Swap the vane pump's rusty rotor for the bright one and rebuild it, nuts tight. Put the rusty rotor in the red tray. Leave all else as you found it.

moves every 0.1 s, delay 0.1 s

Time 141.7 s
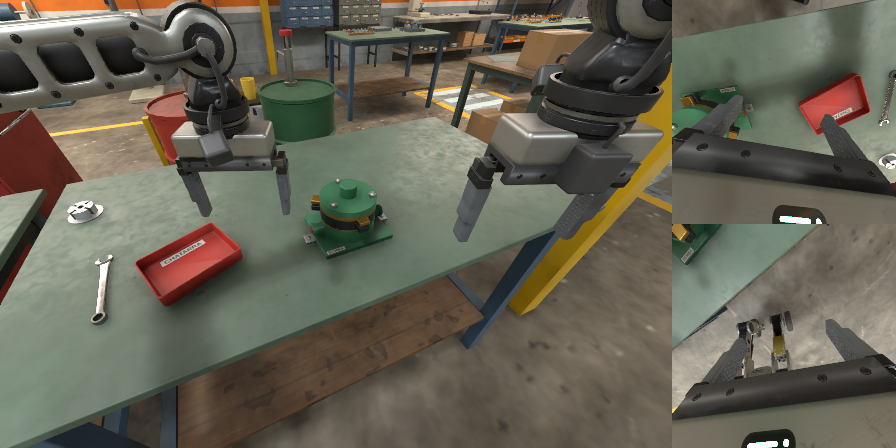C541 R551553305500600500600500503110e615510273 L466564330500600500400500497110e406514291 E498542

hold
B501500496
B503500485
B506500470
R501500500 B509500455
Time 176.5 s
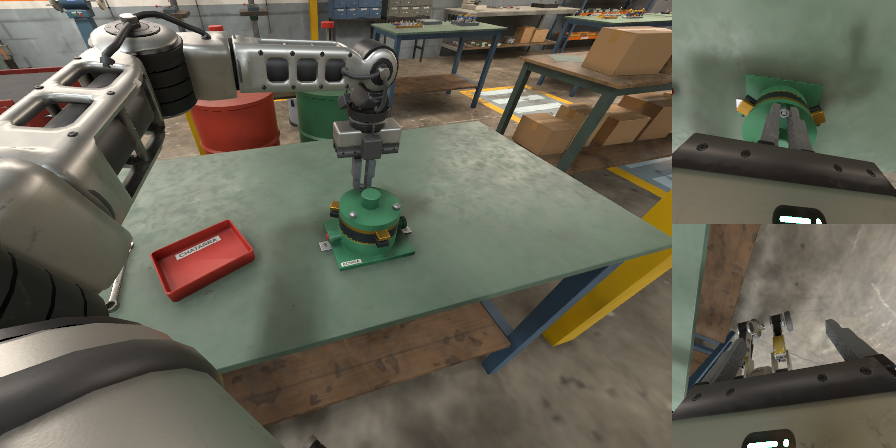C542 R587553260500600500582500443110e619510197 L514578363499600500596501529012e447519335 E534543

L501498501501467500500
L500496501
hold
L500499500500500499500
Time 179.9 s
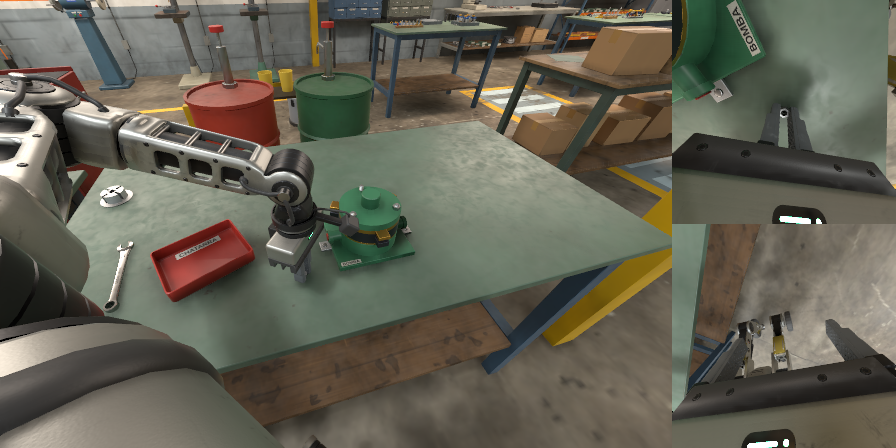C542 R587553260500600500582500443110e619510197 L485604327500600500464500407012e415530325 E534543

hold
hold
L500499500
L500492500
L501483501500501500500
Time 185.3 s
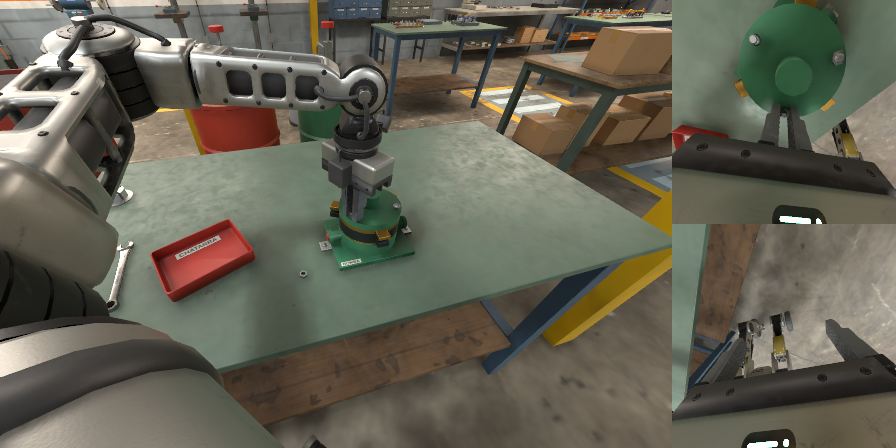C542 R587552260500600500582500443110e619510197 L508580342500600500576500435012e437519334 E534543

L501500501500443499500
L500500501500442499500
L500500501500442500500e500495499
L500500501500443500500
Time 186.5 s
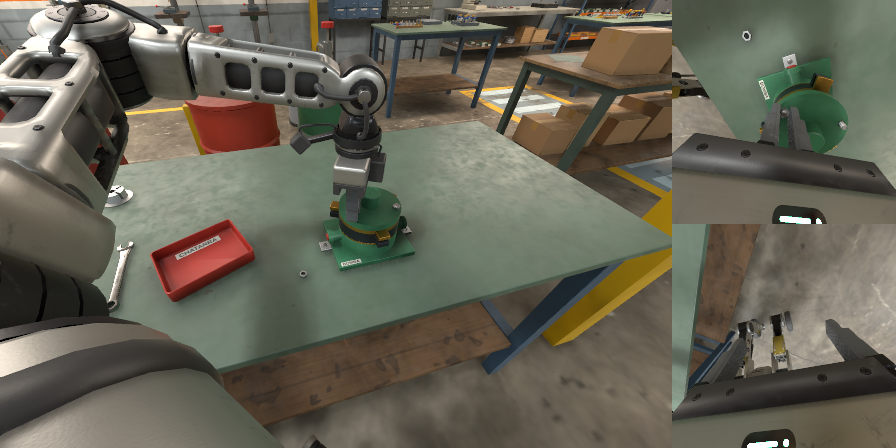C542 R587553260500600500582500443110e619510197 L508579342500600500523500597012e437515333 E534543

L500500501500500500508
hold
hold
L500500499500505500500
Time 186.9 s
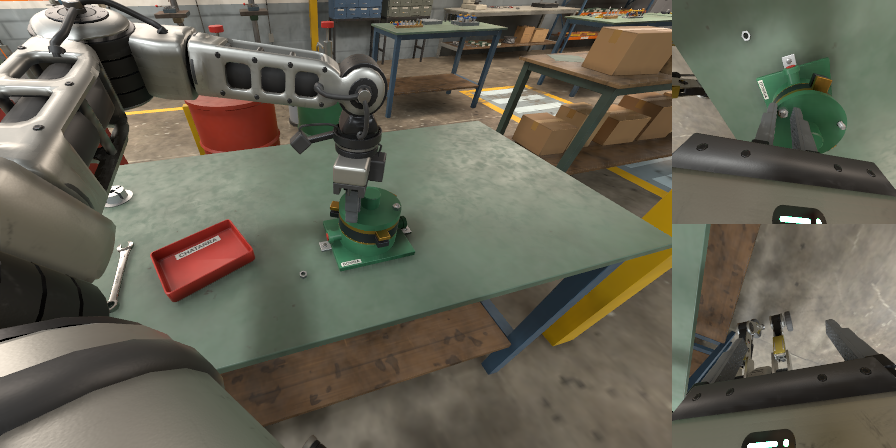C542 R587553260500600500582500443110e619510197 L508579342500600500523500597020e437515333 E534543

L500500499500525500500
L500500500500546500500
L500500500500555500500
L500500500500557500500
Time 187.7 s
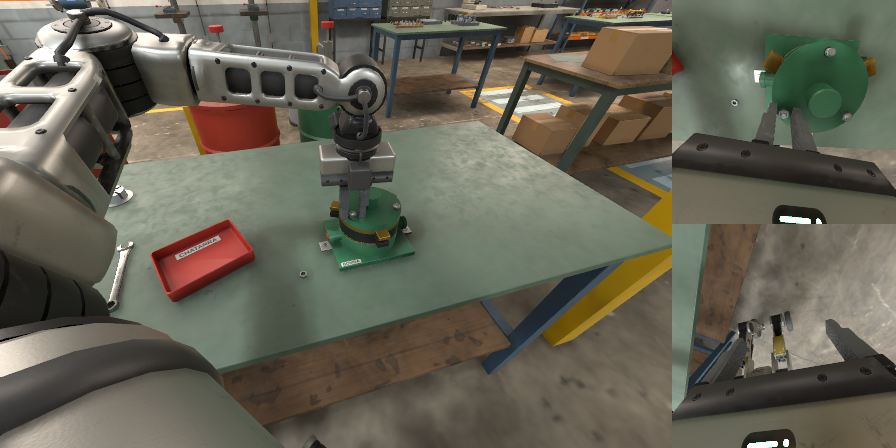C542 R587553260500600500582500443110e619510197 L508579342500600500600500499020e437518333 E534543

L500501500500557500500
L500501500500558501500e500499500
L500500500500558500500
L500499500500557500500
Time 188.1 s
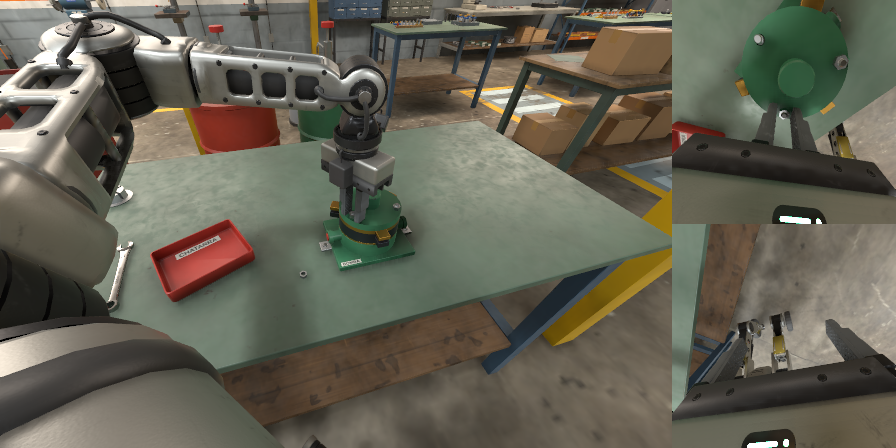C542 R587553260500600500582500443110e619510197 L508580342500600500564500423020e437519334 E534543

L499500500500557500500
L500500500500557500500
L500500500500557500500e500500500
L500500500500558500500
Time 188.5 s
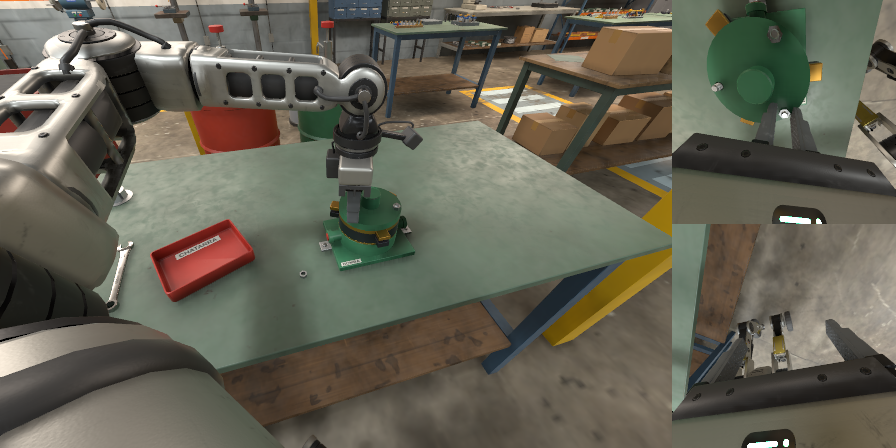C542 R587552260500600500582500443110e619510197 L508580342500600500482500402020e436520334 E534543

L500500500500558500500
L500500500500557500500
L500500500500557500500
L500500500500557500500e500500500
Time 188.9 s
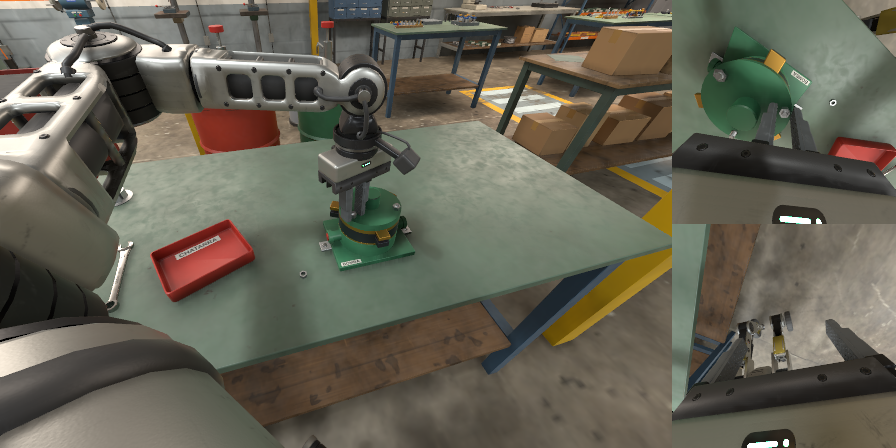C542 R587553260500600500582500443110e619510197 L508579342500600500413500451020e436521334 E534543

L500500500500557500500
L500500500500557500500
L500500500500557500500
L500500500500554500500e501499500
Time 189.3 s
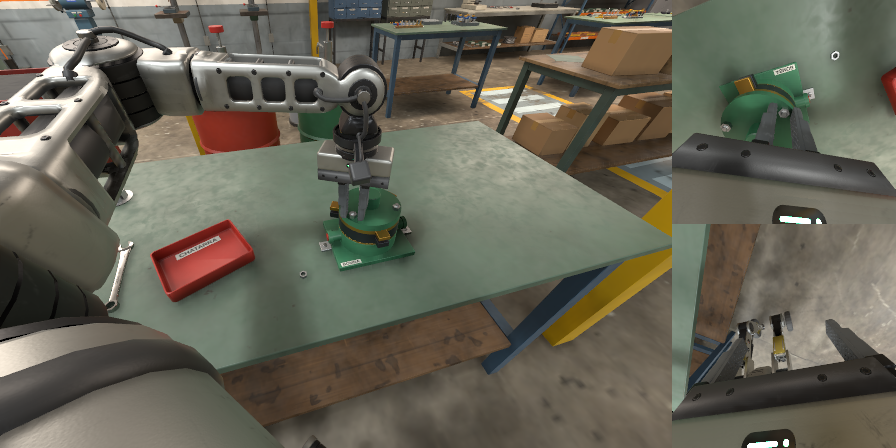C542 R587553260500600500582500443110e619510197 L508580342500600500406500535020e436522334 E534543

L500500500500533500500
L501500500500511500500
hold
L500500500
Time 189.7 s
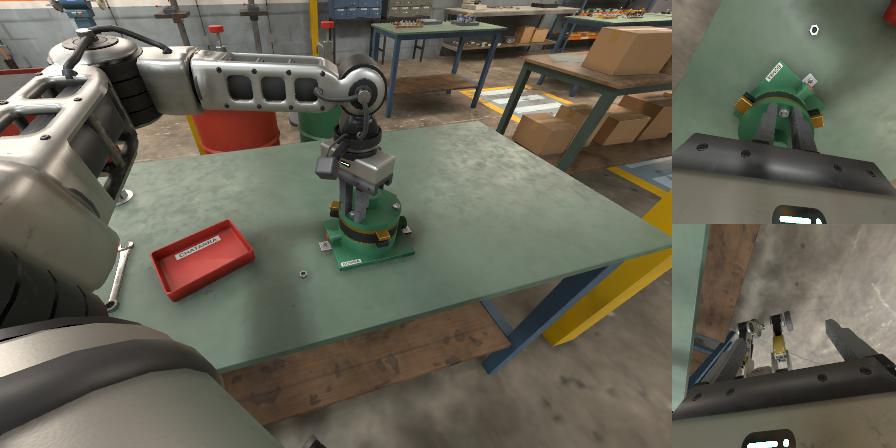C542 R587553260500600500582500443110e619510197 L508580342500600500428500569020e436522334 E534543

L500500500500500500480
hold
hold
hold
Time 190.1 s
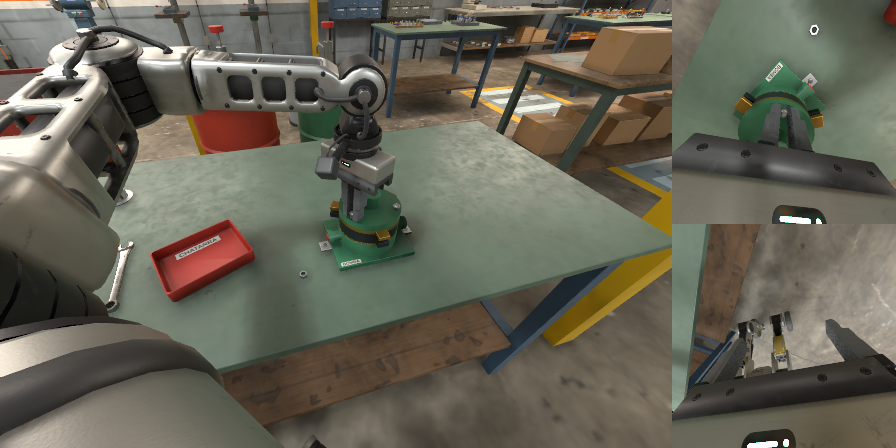C542 R587553260500600500582500443110e619510197 L508580342500600500428500569012e436522334 E534543

L500500500500496500500
L500500500500476500500
L500500500500454500500
L500500500500445500500
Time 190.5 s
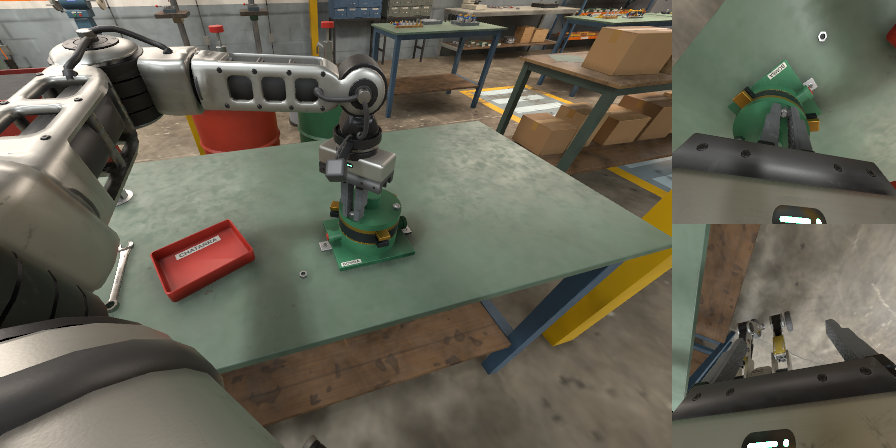C542 R587553260500600500582500443110e619510197 L508580342500600500413500548012e436522334 E534543

L500500500500443500500e501497500
L500500500500442500500
L500500500500443500500
L501500500500443500500e499496499
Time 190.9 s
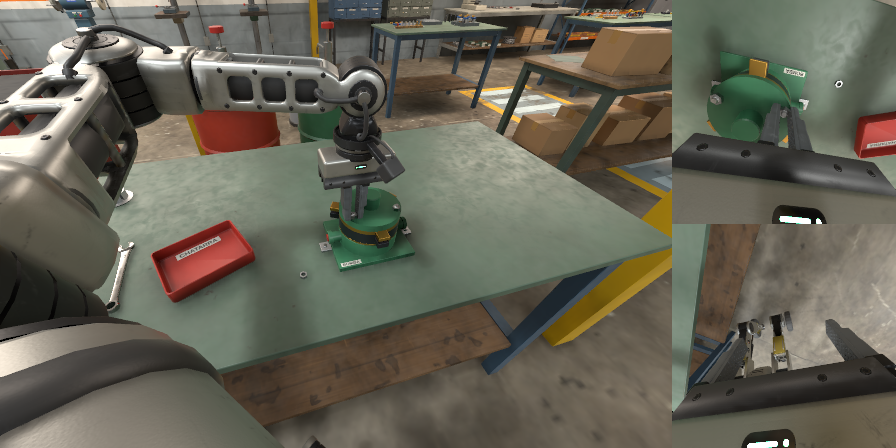C542 R587553260500600500582500443110e619510197 L508580342500600500407500464012e437521334 E534543

L501500500500443500500
L501500500500443500500
L501500500500442499500
L501500500501442499500
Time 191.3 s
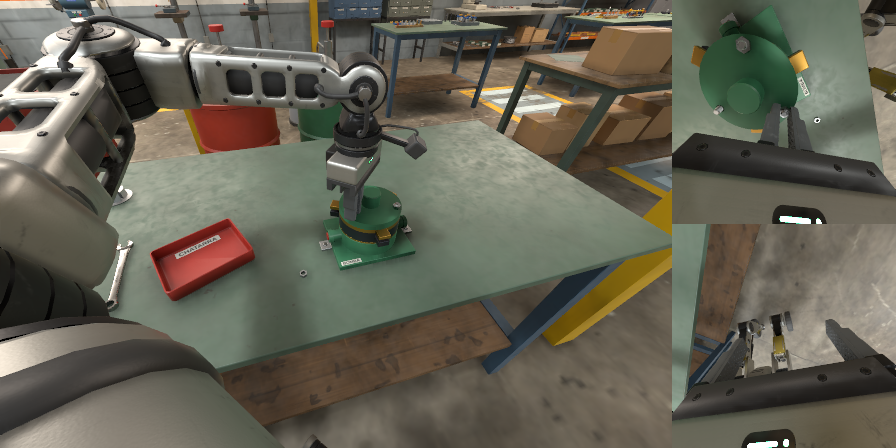C542 R587552260500600500582500443110e619509197 L508579342500600500467499406012e437520334 E534543

L501500500501443500500e501496500
L501500501500443500500
L501500501500443500500
L501500501500443499500
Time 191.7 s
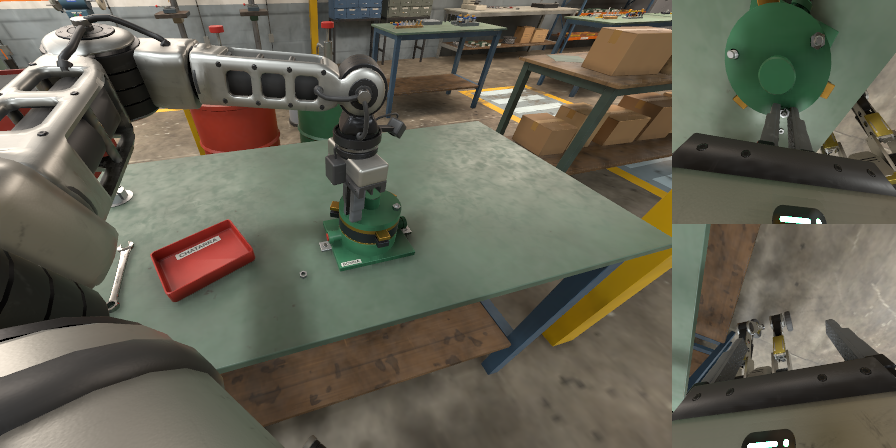C542 R587553260500600500582500443110e619510197 L508579342499600500551500414012e437519334 E534543

L501500501501442499500e499495499
L501500501501442500500
L501500501500443500500
L501500502500443500500
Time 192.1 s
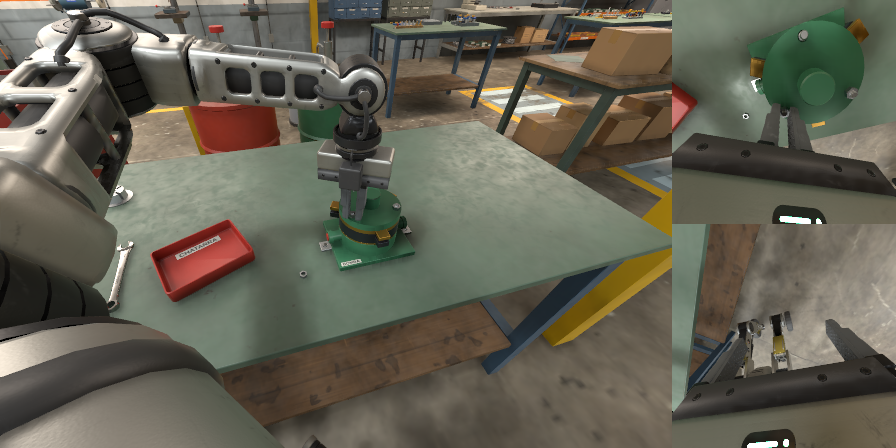C542 R587553260500600500582500443110e619510197 L508579342500600500599500484012e437518333 E534543

L500500502500443500500
L500500502500442500500e500494499
L500500501501442500500
L500500501501443500500
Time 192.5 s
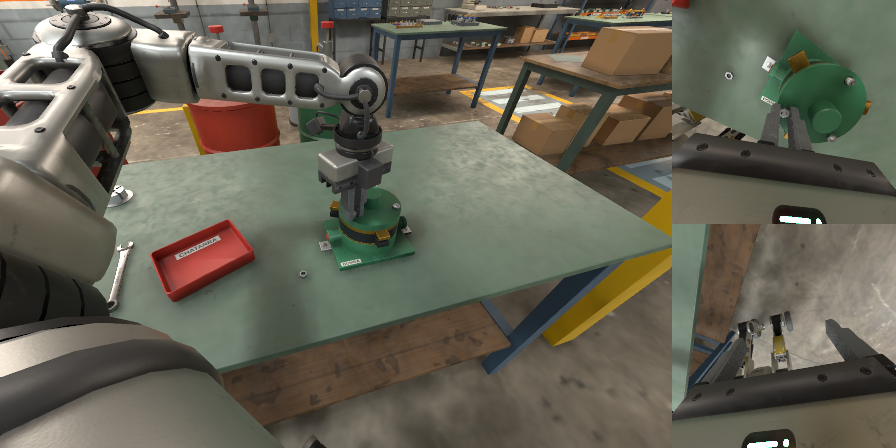C542 R587553260500600500582500443110e619510197 L508579342500600500576500565012e437517333 E534543

L500500501500447500500
L500500501500467500500
L499500501500488500500
hold
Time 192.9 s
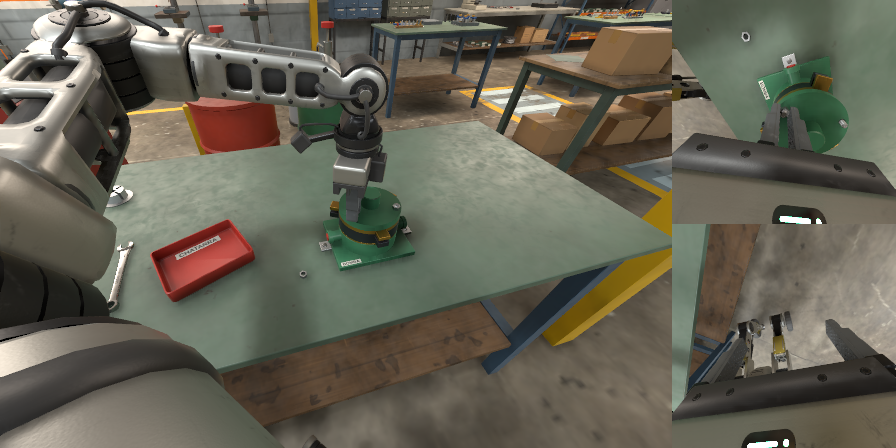C542 R587553260500600500582500443110e619510197 L508579342500600500524500597012e437516333 E534543

hold
L499500501500500500510
L499500501500500500508
L500500500
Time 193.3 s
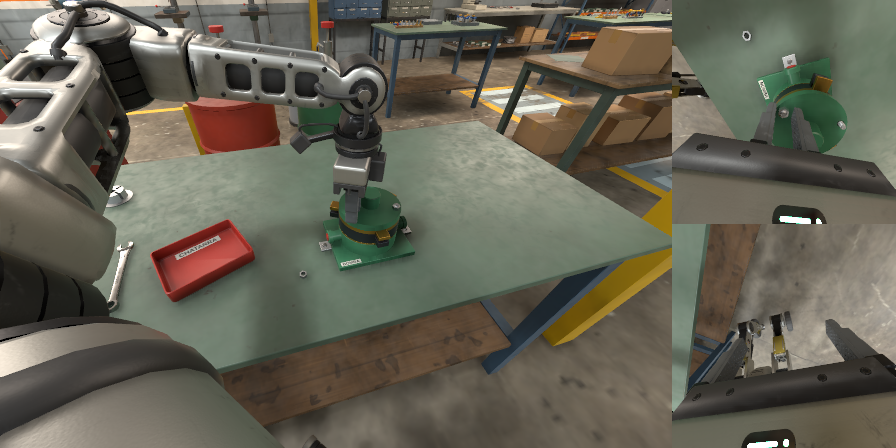C542 R587553260500600500582500443110e619510197 L508579342500600500523500597021e437516333 E534543

hold
L500500500500505500500
L500500500500525500500
L500500500500546500500
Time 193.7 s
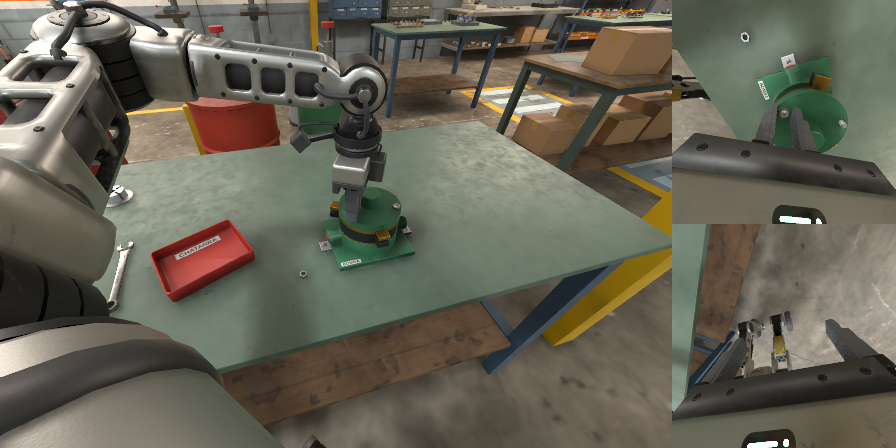C542 R587553260500600500582500443110e619510197 L508579342500600500531500595020e437516333 E534543

L500500500500555500500e500500500
L500500500500557500500
L500500500500557500500
L500501500500557500500
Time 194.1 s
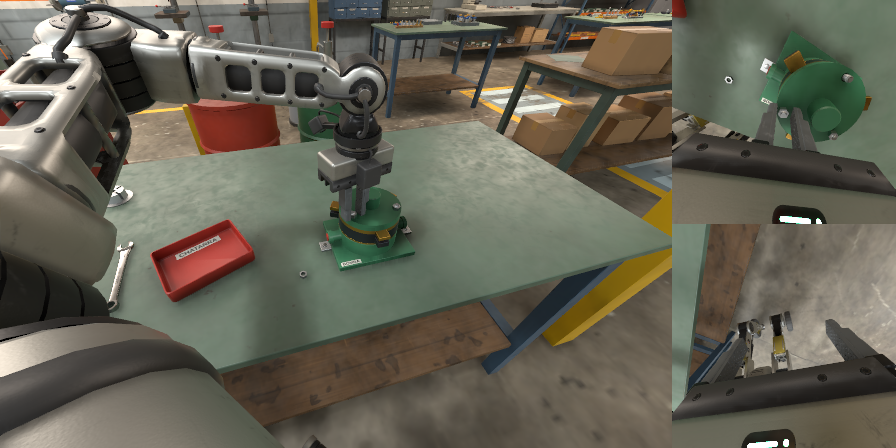C542 R587553260500600500582500443110e619510197 L508579342500600500591500542020e437517333 E534543

L500500500501557500500e500501500
L500500500501557500500
L500500500500558500500
L500500500500558500500
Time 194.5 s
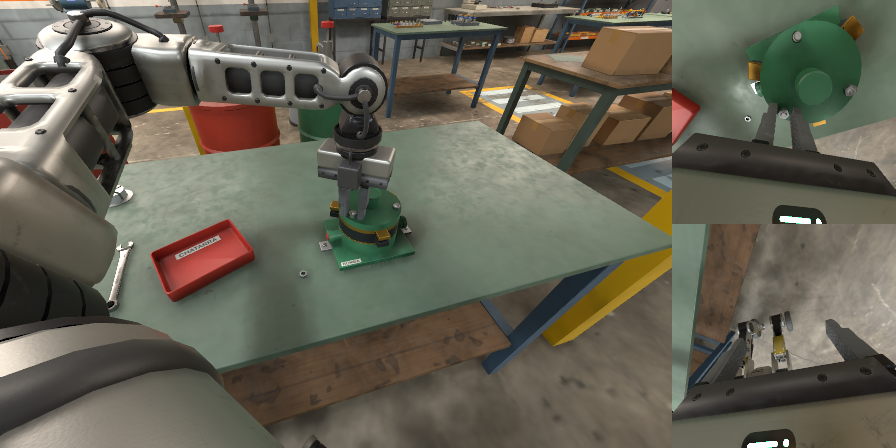C542 R587552260500600500582500443110e619510197 L508579342500600500591500457020e437518333 E534543

L500500500500557500500e500500500
L500500500500557500500
L500500500500557500500
L500500500500557500500
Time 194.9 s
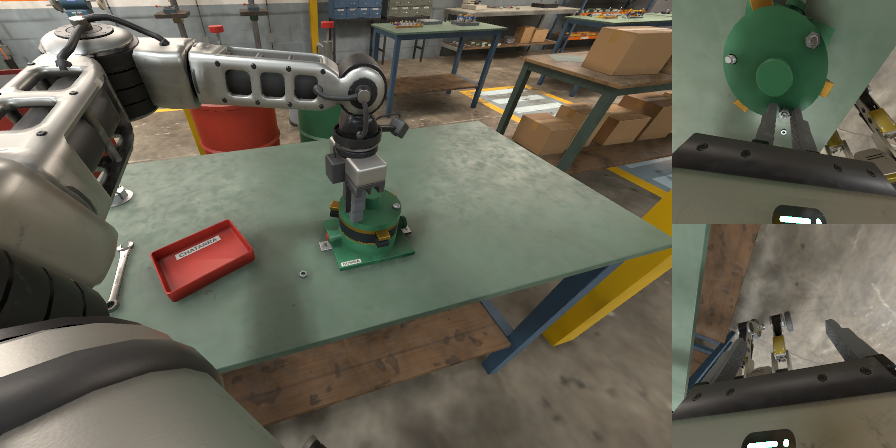C542 R587552260500600500582500443110e619510197 L508579342500600500525500403020e436519334 E534543

L500500500500557500500e501499500
L500500500500557500500
L500500500500558500500
L500500500500558500500
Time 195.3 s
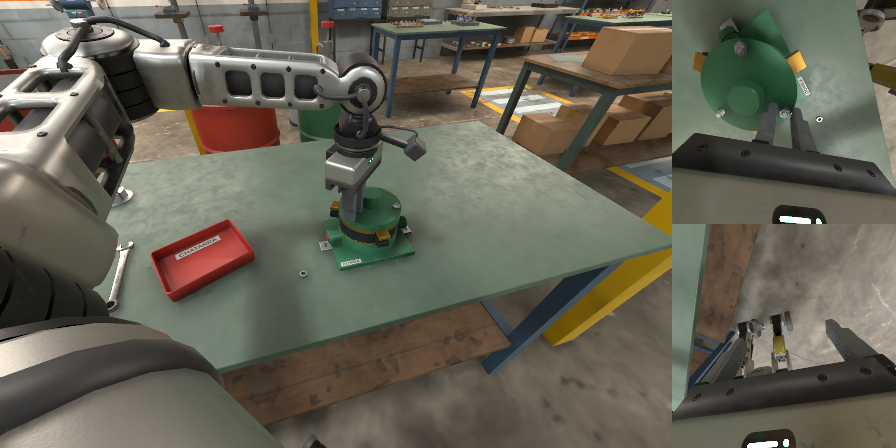C542 R587552260500600500582500443110e619510197 L508579342500600500442500418020e436520334 E534543

L500500500501557500500
L500500500501557500500
L500500500500557501500e500498500
L500500500500557501500
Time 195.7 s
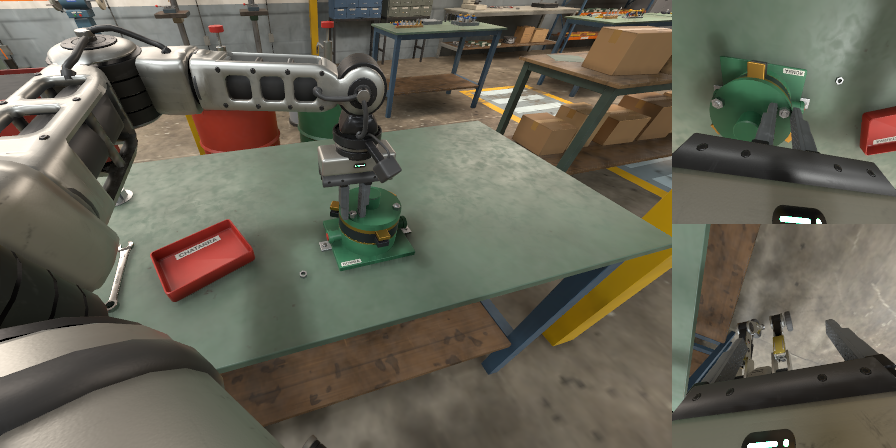C542 R587552260500600500582500443110e619510197 L508579342500600500400500492020e436522334 E534543

L501500500500557500500
L500500500500554500500
L500500500500533500500
L500500500500511500500
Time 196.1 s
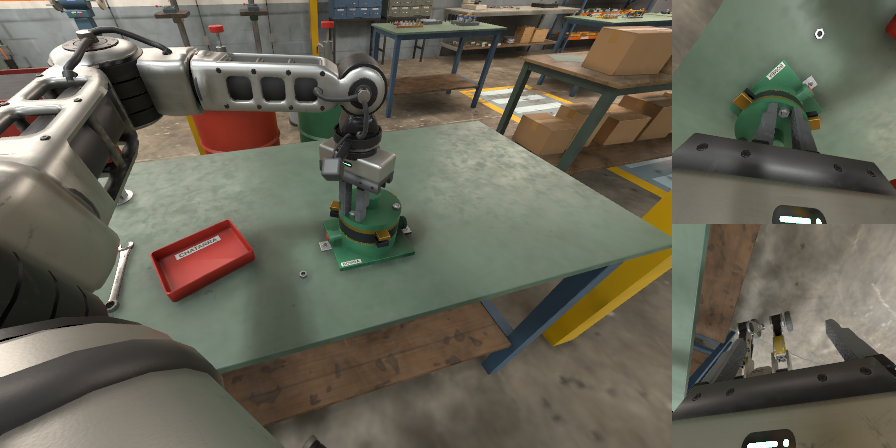C542 R587553260500600500582500443110e619510197 L508579342500600500425500566020e436522334 E534543

L500500500500502500500
hold
L500500500500500500480
hold
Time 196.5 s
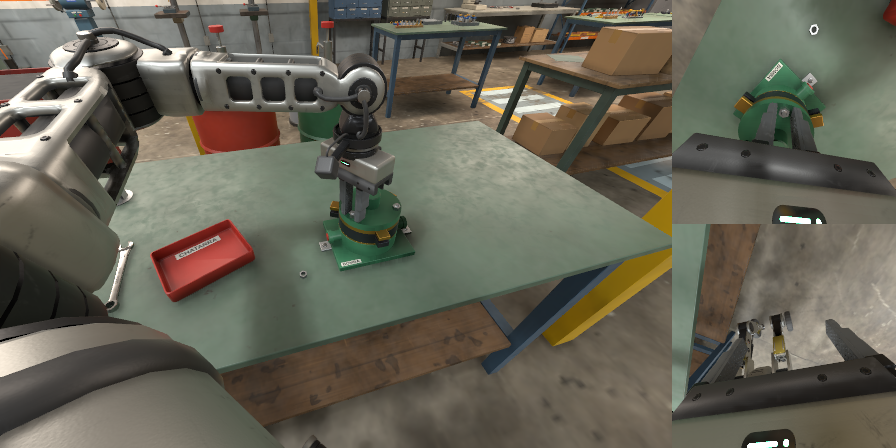C542 R587553260500600500582500443110e619510197 L508579342500600500428500569020e436522334 E534543

hold
hold
L500500500500496500500
L500500500500475500500
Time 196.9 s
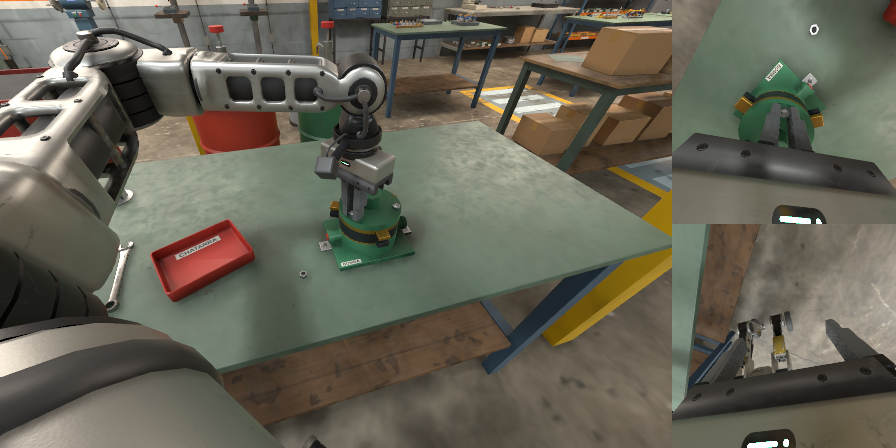C542 R587553260500600500582500443110e619510197 L508579342500600500427500568012e436522334 E534543

L500500500500454500500e502496500
L500500500500445500500
L500500500500443500500
L500500500500443500500
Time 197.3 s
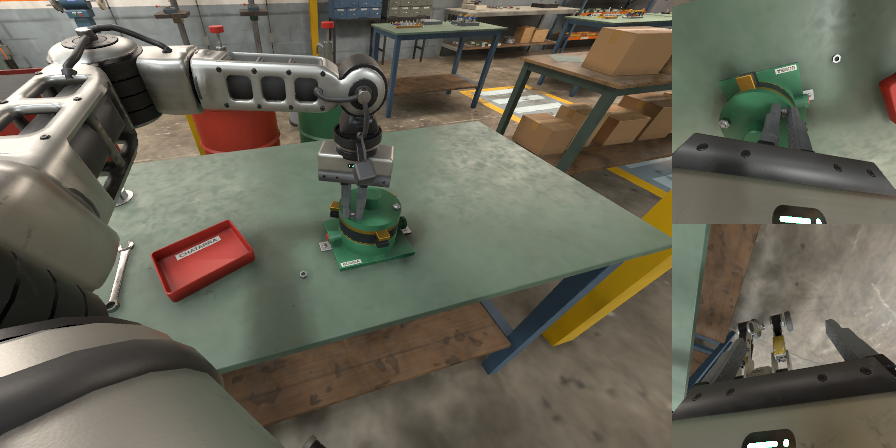C542 R587553260500600500582500443110e619510197 L508579342500600500400500507012e436521334 E534543

L500500500500443500500e501497500
L500500500500443499500
L501500500500443499500
L501500500500442500500e502498500
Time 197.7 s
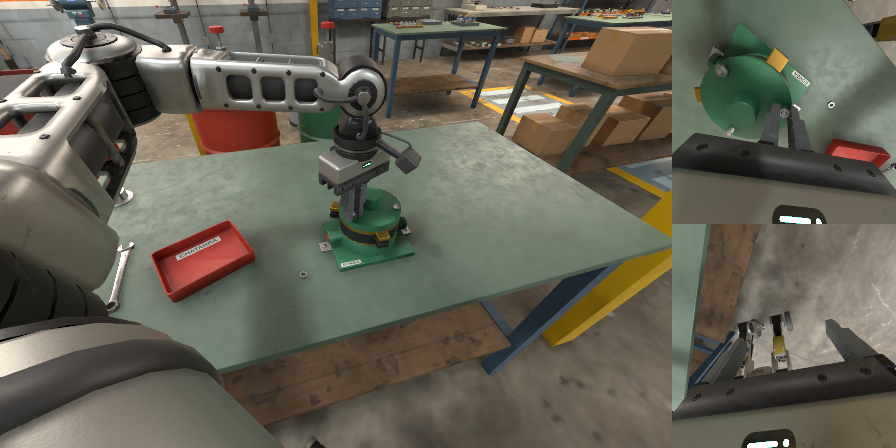C542 R587553260500600500582500443110e619510197 L508580342500600500430500429012e436521334 E534543

L501500500500442500500
L501500500500443499500
L501500500500443499500e499495499
L501500501500443500500
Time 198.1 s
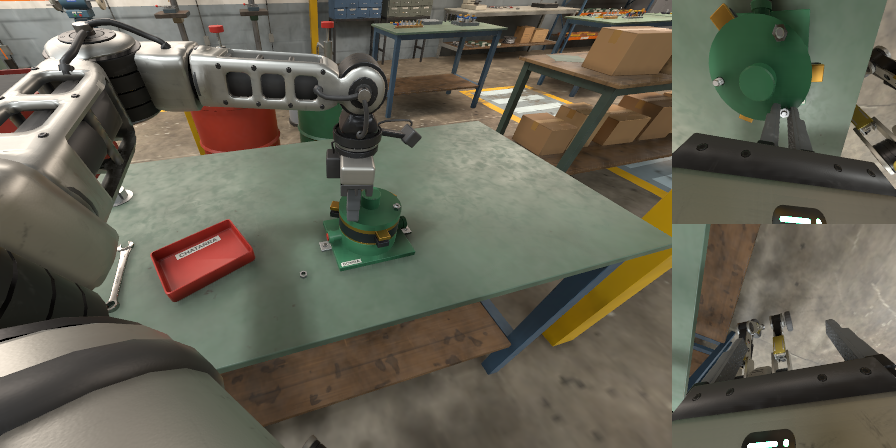C542 R587553260500600500582500443110e619510197 L508579342500600500510500401012e437520334 E534543

L501500501500443500500
L501500501501443500500
L501500501501442500500
L501500501501442499500e499495499
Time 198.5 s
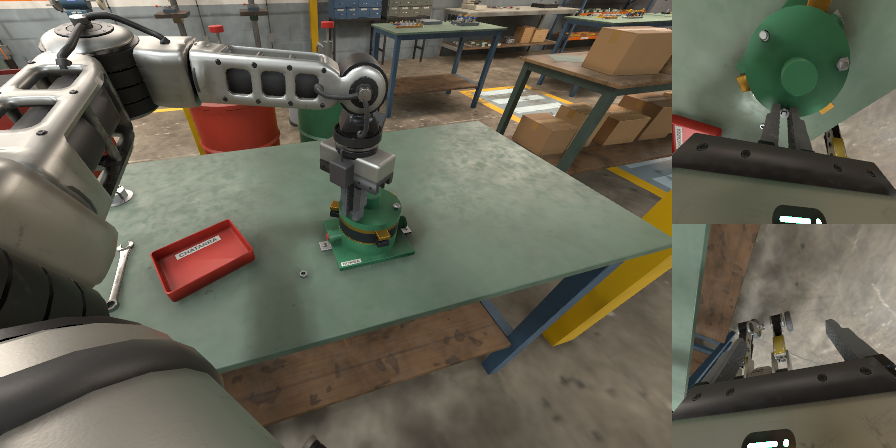C542 R587552260500600500582500443110e619510197 L508579342499600500582500443012e437519334 E534543

L501500501501443499500
L501500502500443500500
L500500502500443500500
L500500502501443500500
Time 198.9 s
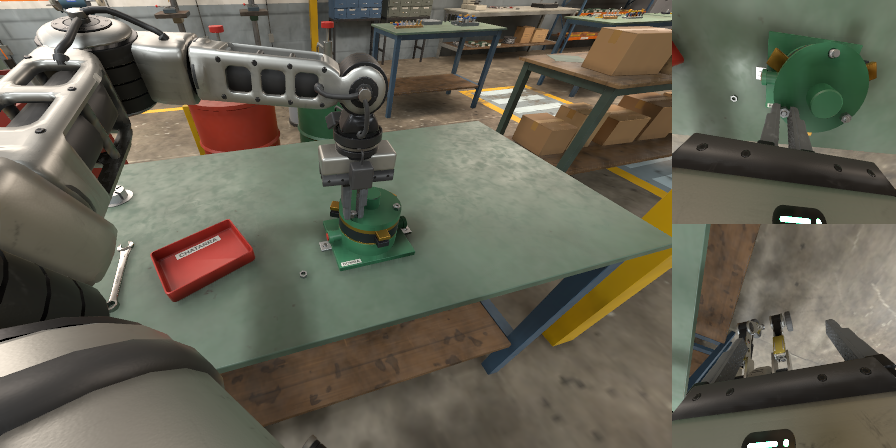C542 R587552260500600500582500443110e619510197 L508579342500600499596500527012e437518333 E534543

L500500501501442500500e500494499
L500500501500442500500
L500500501500447500500
L500500501500467500500
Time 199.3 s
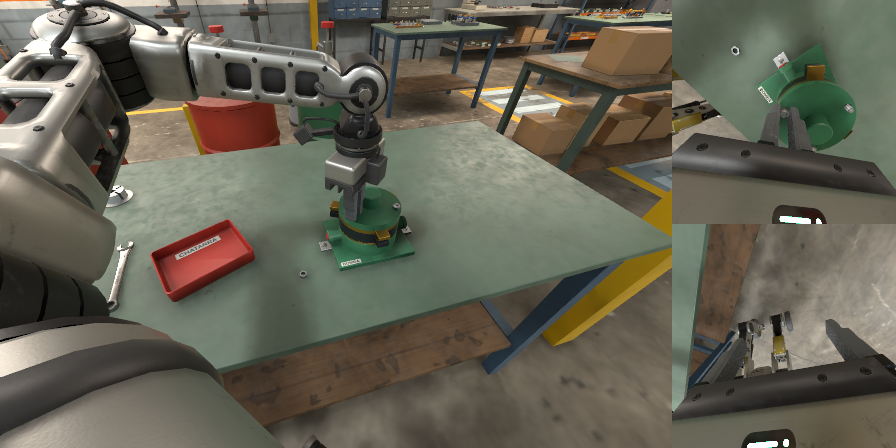C542 R587553260500600500582500443110e619510197 L508579342500600500542500591012e437516333 E534543

L499500501500488500500
hold
hold
L499500501500500500510
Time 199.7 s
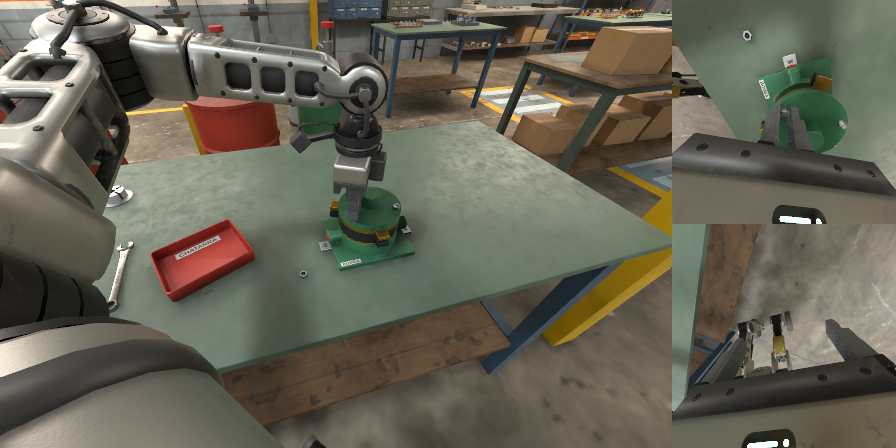C542 R587553260500600500582500443110e619510197 L508579342500600500523500597012e437516333 E534543

L499500501500500500508
hold
hold
L500500500500505500500
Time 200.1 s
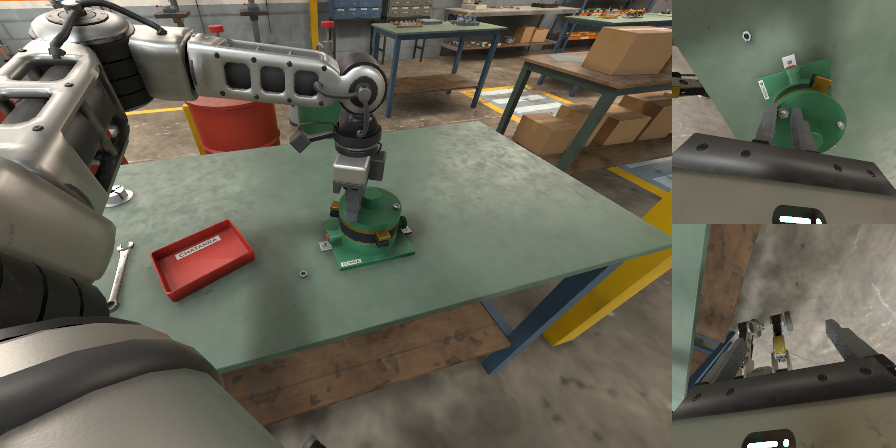C542 R587553260500600500582500443110e619510197 L508579342500600500523500597020e437516333 E534543

L500500500500525500500
L500500500500546500500
L501500500500555500500e500500500
L500500500500557500500
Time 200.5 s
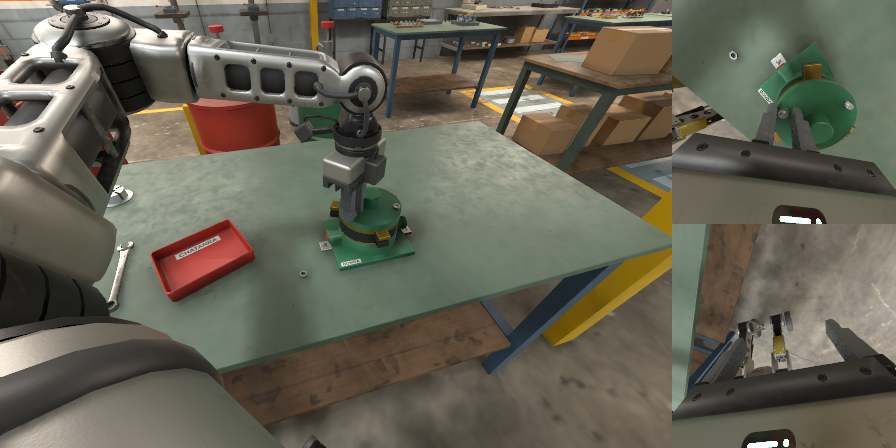C542 R587553260500600500582500443110e619510197 L508579342500600500565500576020e437517333 E534543

L500500499501557500500
L500501500500557500500
L500500500500558500500
L500500500500558500500e500500500
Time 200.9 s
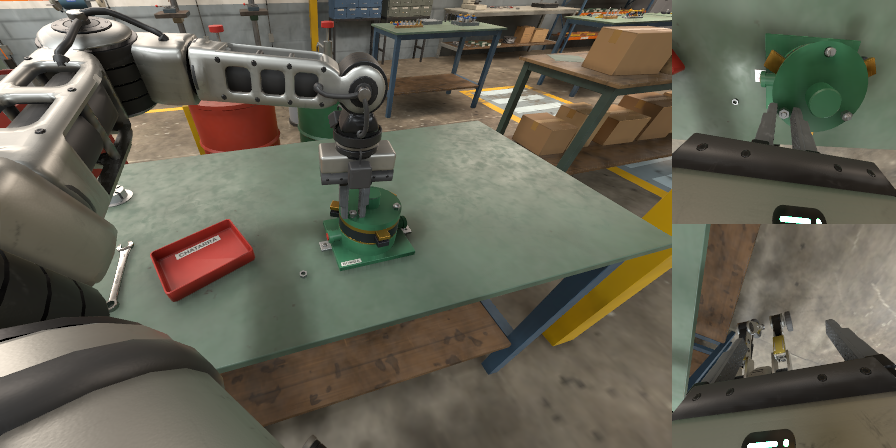C542 R587552260500600500582500443110e619510197 L508579342500600500600500500020e437518333 E534543

L500500500500557500500
L501500500500557500500
L500500500500557500500
L500500500500557500500e499500500
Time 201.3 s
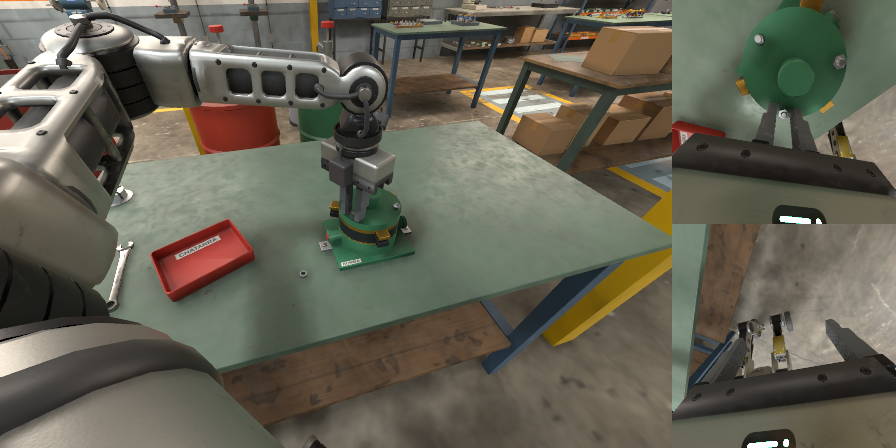C542 R587552260500600500582500443110e619510197 L508579342500600500564500423020e437519334 E534543

L500500500500557500500
L500500500500558500500
L500500500500558500500
L500500500500557500500
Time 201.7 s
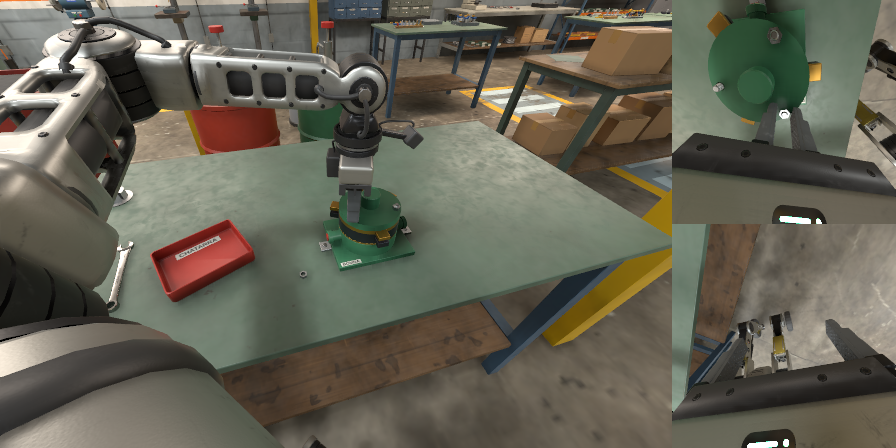C542 R587553260500600500582500443110e619510197 L508579342500600500482500402020e437520334 E534543

L500500500500557500500e501499500
L500500500500557500500
L500500500500557500500
L500500500500557500500
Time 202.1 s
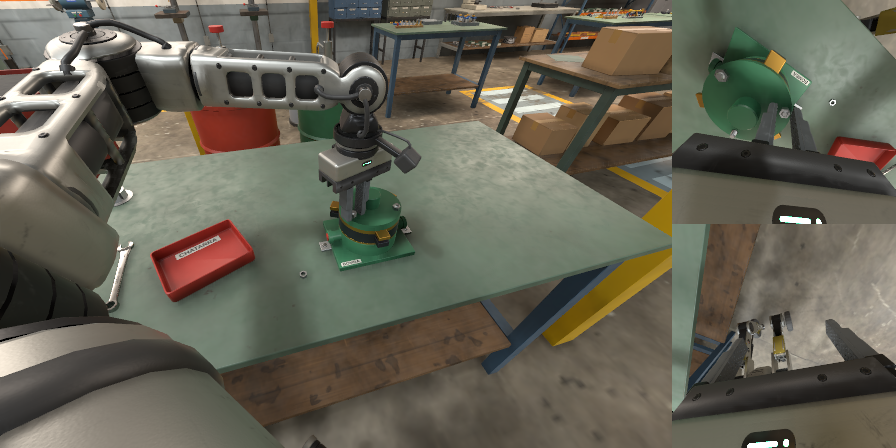C542 R587553260500600500582500443110e619510197 L508579342500600500413500450020e437520334 E534543

L500500500500557500500
L500500500500558500500e501499500
L500500500500558500500
L500500500500553500500
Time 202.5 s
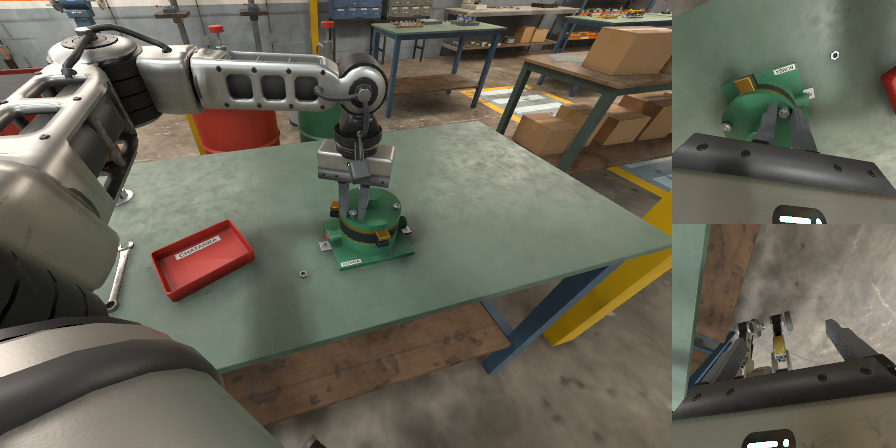C542 R587553260500600500582500443110e619510197 L508579342500600500406500535020e436521334 E534543

L500500500500533500500
L500500500
hold
L500500500500500500500
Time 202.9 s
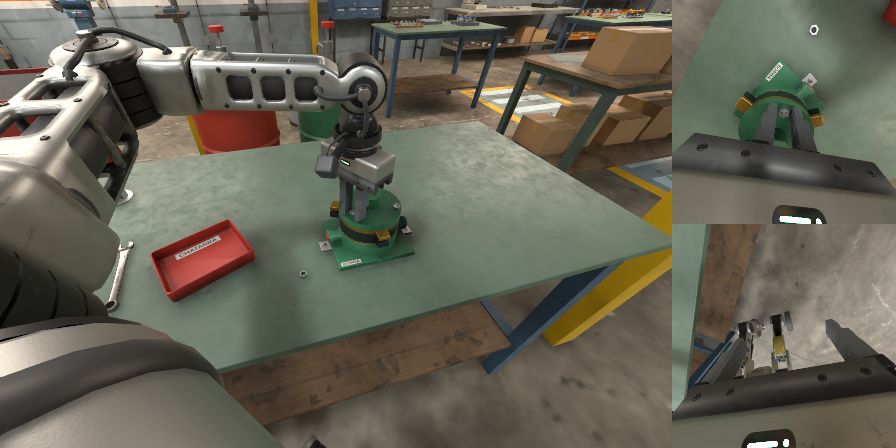C542 R587553260500600500582500443110e619510197 L508579342500600500428500569020e436522334 E534543

hold
L500500500500500500480
hold
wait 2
L500500500500496500500
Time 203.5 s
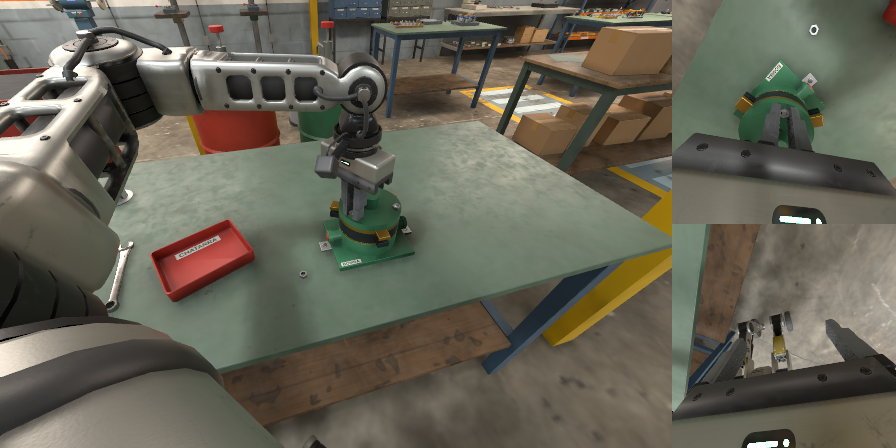C542 R587553260500600500582500443110e619510197 L508579342500600500428500569012e436522334 E534543

L500500500500476500500
L500500500500454500500e501497500
L500500500500445500500
L500500500500443500500
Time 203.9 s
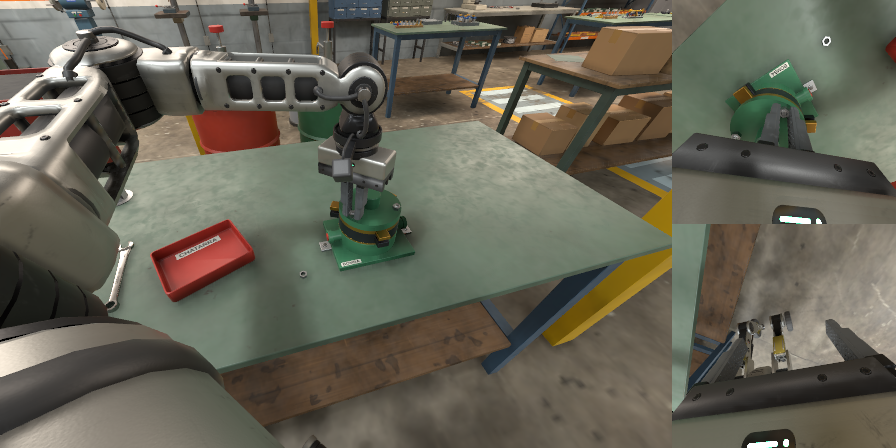C542 R587553260500600500582500443110e619510197 L508579342500600500408500539012e436522334 E534543

L500500500500443500500e501498500
L500500500500443500500
L500500500500442499500
L501500500500442499500e499495499
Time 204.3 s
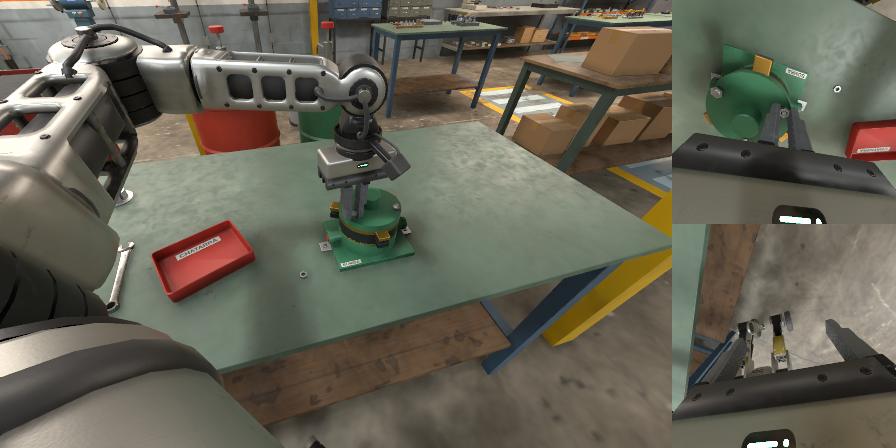C542 R587553260500600500582500443110e619510197 L508579342500600500411500455012e437521334 E534543

L501500500500443500500
L501500500500443500500
L501500500500443500500
L501500500500443499500
